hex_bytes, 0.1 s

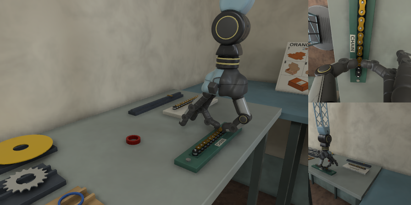R 192 267 598, -2 100 -1, -78 0 63, 6, tips 0 -16 158, 30 109 169, 0 13 160, -30 109 169. Camera 1159, 0 30 95, 100 0 0

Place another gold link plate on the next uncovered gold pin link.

8007FF808800800800FFF800800800800800800800800800800800800
